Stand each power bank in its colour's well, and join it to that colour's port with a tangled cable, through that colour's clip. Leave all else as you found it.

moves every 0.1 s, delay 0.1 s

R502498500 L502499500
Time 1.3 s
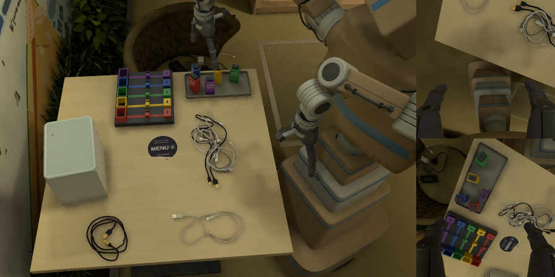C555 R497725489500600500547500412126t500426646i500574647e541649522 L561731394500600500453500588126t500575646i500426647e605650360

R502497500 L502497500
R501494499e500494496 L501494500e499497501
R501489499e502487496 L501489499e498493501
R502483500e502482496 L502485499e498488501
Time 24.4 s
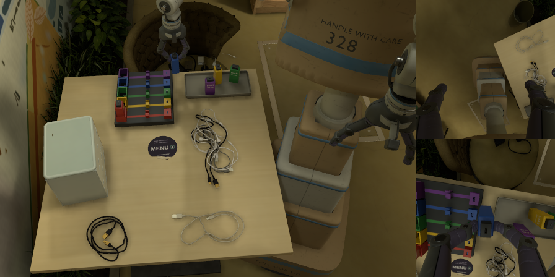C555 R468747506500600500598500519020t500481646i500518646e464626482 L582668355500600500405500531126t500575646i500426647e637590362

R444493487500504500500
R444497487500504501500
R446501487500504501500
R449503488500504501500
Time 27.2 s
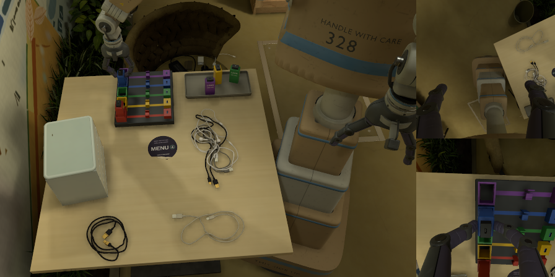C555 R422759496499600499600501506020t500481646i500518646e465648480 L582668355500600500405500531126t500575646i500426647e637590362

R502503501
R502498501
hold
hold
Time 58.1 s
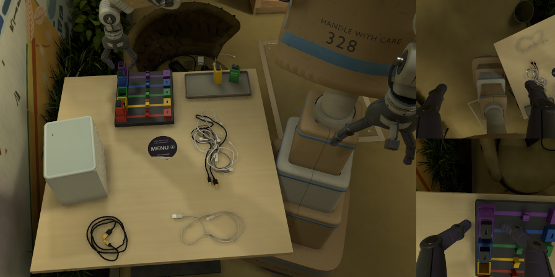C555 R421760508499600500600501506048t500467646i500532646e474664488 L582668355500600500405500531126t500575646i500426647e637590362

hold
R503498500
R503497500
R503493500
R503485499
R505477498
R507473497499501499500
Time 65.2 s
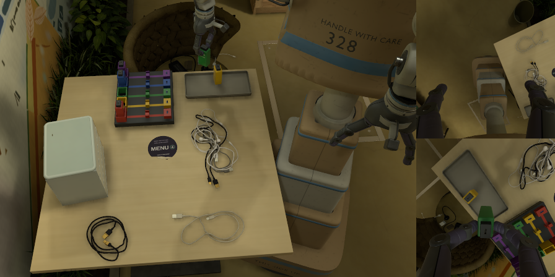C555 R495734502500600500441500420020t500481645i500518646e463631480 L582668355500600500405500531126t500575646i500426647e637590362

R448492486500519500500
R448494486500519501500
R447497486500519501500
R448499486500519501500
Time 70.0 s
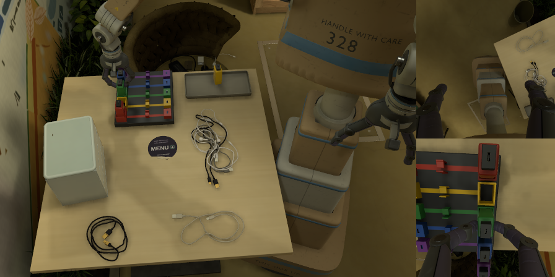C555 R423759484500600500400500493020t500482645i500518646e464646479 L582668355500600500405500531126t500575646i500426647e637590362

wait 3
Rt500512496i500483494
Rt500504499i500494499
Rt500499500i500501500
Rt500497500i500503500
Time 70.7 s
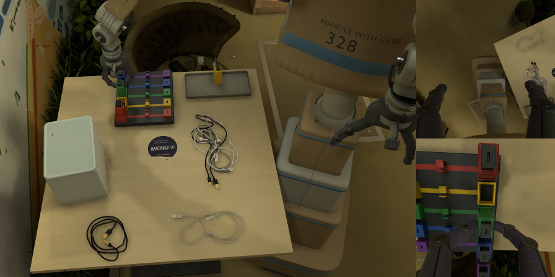C555 R423759484500600500400500493021t500481646i500519646e464646479 L582668355500600500405500531126t500575646i500426647e637590362

Rt500495500i500505500
Rt500487500i500512500
Rt500489500
Rt500493500
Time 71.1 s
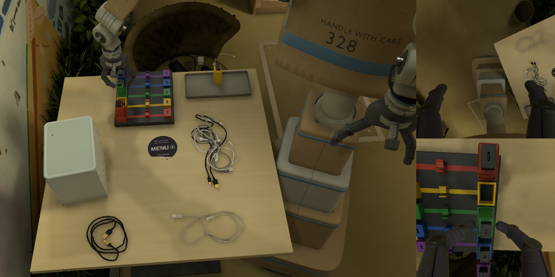C555 R423759484500600500400500493039t500471646i500527646e464646479 L582668355500600500405500531126t500575646i500426647e637590362

Ri500503500
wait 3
R502496501
R502490501
R502483501
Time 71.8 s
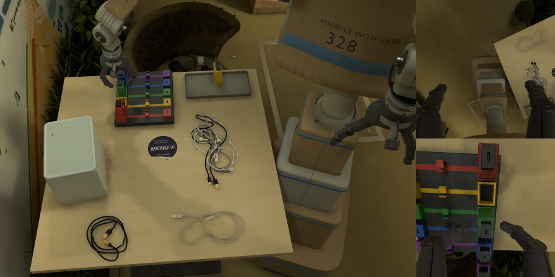C555 R423759484500600500400500493048t500468646i500532646e464646479 L582668355500600500405500531126t500575646i500426647e637590362

R506474502
R512468503
R524471507500502500500
R537478511499503500500
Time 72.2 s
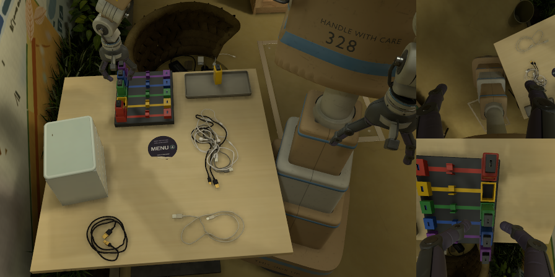C555 R425749485499600500400499493048t500468646i500532646e462633476 L582668355500600500405500531126t500575646i500426647e637590362

R548486515499503499500
R555493517500504499500
R557497517500504499500
R559497518500504499500
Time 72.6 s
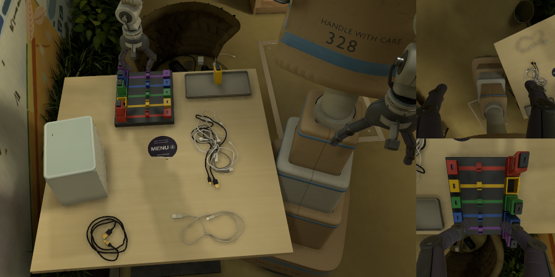C555 R444743490499600500400499498048t500468646i500532646e462622472 L582668355500600500405500531126t500575646i500426647e637590362

R558496518500504500500
R557497517499503500500
R558499517499503499500
R557502517500504499500
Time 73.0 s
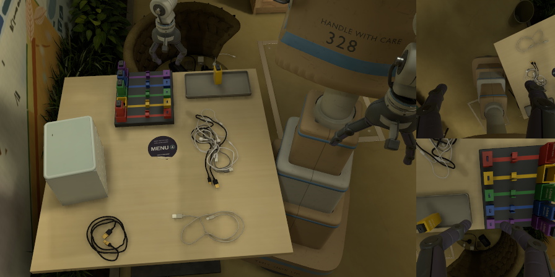C555 R470742497499600500400499504048t500468646i500532646e462622474 L582668355500600500405500531126t500575646i500426647e637590362

R556508517500504500500
R555512517500504500500
R553514516500504500500
R549513514500503500500
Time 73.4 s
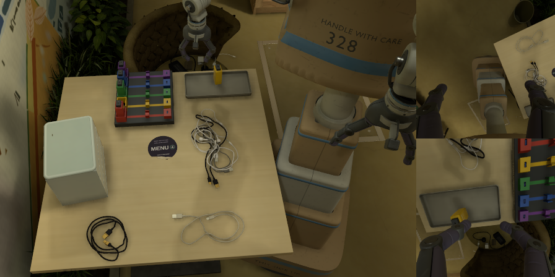C555 R494746503499600500401499510048t500468646i500532646e464636482 L582668355500600500405500531126t500575646i500426647e637590362

R537510511500502500500
R525506508500502500500
R513502504
hold
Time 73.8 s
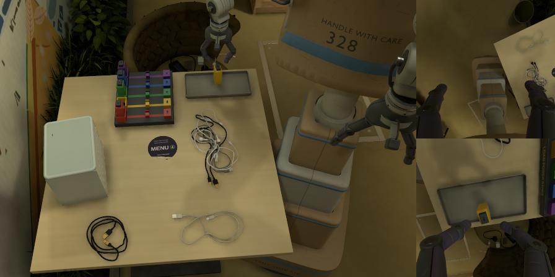C555 R510751508499600500401499514048t500468646i500532646e470649492 L583668355500600500405500531126t500575646i500426647e637590362

hold
hold
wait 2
R501500500
hold
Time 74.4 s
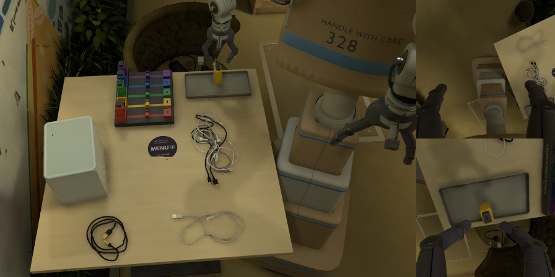C555 R511751508500600500401500514048t500468646i500532646e471650492 L582668355500600500405500531126t500575646i500426647e637590362

hold
R501499501
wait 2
R501502501500495500500t500505500i500495500
R500505502500490500500
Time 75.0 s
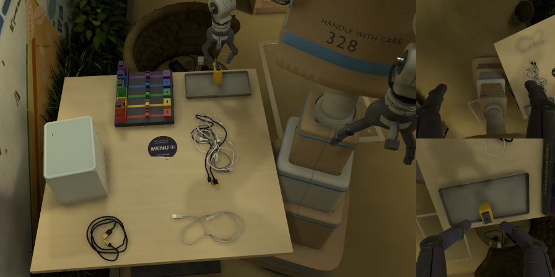C555 R511751508500600500401500514048t500468646i500532646e471650492 L582668355500600500405500531126t500575646i500426647e637590362

R500508502500487500500
R500511502499485499500t500505500i500495500
R500513502499484499500i500495500
R500513502500486500500t500504500
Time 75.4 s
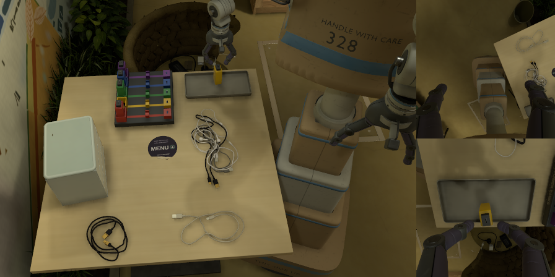C555 R511755509500600500400500495037t500473646i500527646e471652492 L582668355500600500405500531126t500575646i500426647e637590362

R500516502501491500500t500504500i500495500
R501517501500496500500t500504500i500495500
R501511501t500504500
R502505500t500504500i500495500
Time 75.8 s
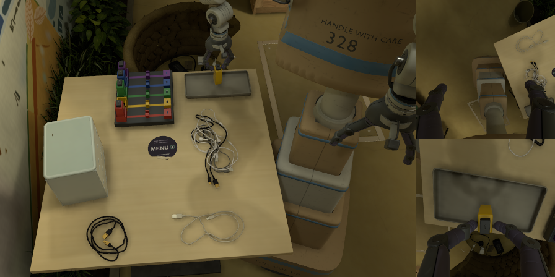C555 R510763509501600500402500481026t500479646i500521646e473656493 L582668355500600500405500531126t500575646i500426647e637590362

R501501500t500501500i500499500
Rt500506498i500490497
Rt500512495i500481492
Rt500516493i500476489
Ri500478490
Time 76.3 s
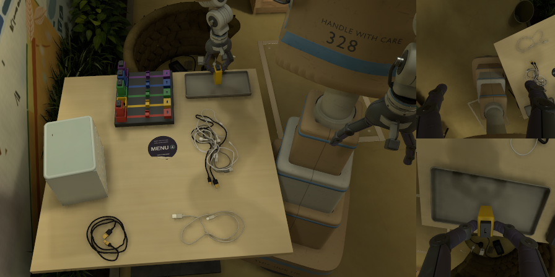C555 R510764509501600500402500481021t500481646i500518646e473657493 L582668355500600500405500531126t500575646i500426647e637590362

Rt500516494i500477490
R502497501
R501493501
R500488500
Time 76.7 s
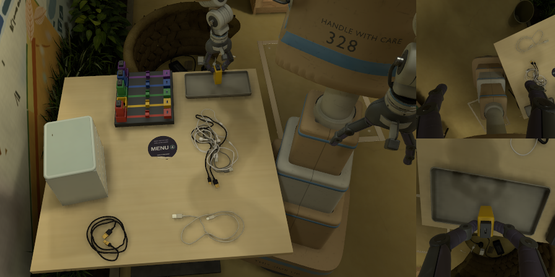C555 R510764509501600500402500481020t500481645i500518646e473657493 L582668355500600500405500531126t500575646i500426647e637590362

R498479499
R494471498
R483467493
R473468487500501500500
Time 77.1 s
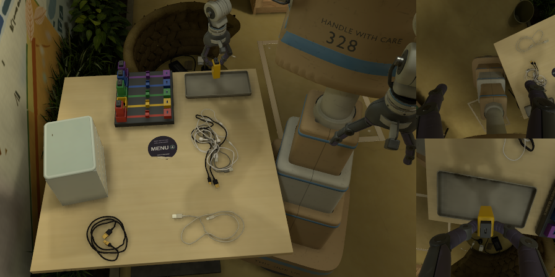C555 R508754508501600500402501481020t500481645i500518646e470651491 L582668355500600500405500531126t500575646i500426647e637590362

R464471483500502500500
R457474480500502500500
R454475479500502500500
R455475480499502500500
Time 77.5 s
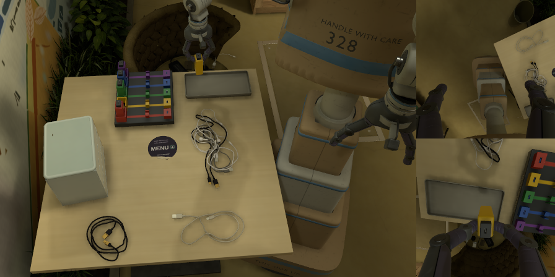C555 R490742500501600500401501483020t500481645i500518646e463632480 L582668355500600500405500531126t500575646i500426647e637590362

R455476480499502501500
R454478480500502501500
R454484480500502500500
R453489479500502500500
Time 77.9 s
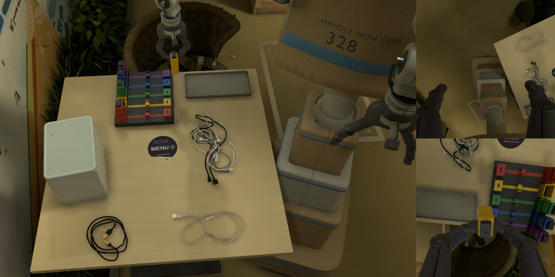C555 R472734493500600500401500486020t500481645i500518646e463614469 L582668355500600500405500531126t500575646i500426647e637590362

R452495478500502501500
R450499477500502501500
R450500478500502501500e497507495
R452501478500502501500e496512501
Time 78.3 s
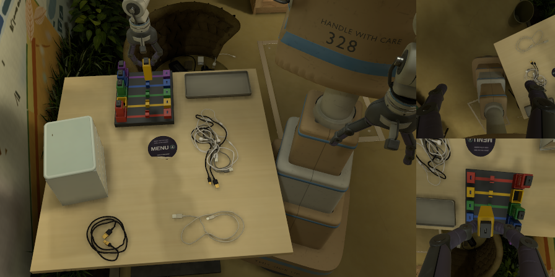C555 R450732483500600500401500489020t500481645i500518646e464610465 L582668355500600500405500531126t500575646i500426647e637590362

R455504479500502501500e496516511
R460508481e496522518
R472516487500501501500e495530516
R483524492
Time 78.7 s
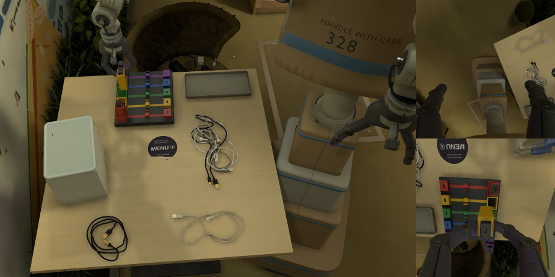C555 R427735474500600500400500492020t500481645i500518646e462616468 L582668355500600500405500531126t500575646i500426647e637590362

R493527498
R499526500500500501500
R502519501
R503510502
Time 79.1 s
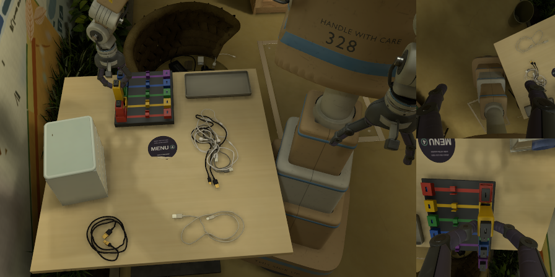C555 R424748472500600500400500493020t500481645i500518646e461630473 L582668355500600500405500531126t500575646i500426647e637590362

R503504502
hold
hold
hold
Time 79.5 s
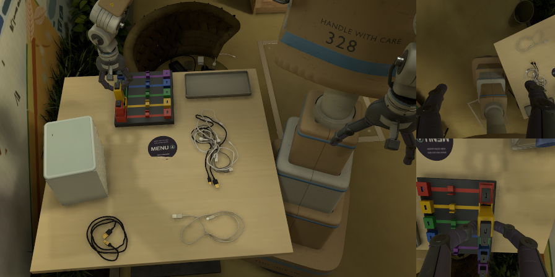C555 R424750472500600500400500493020t500481645i500518646e461634474 L582668355500600500405500531126t500575646i500426647e637590362

hold
hold
R503495501
hold
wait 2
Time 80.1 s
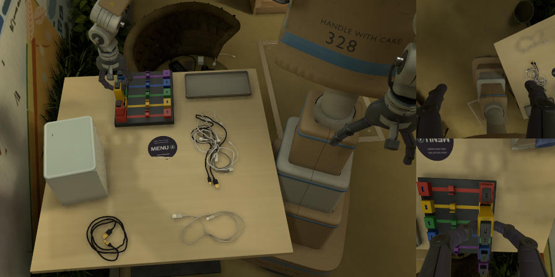C555 R424749473500600500400500493020t500481645i500518646e461633474 L582668355500600500405500531126t500575646i500426647e637590362

R502498501
R502500501
R502502502
R502503502500501500500
R502503501
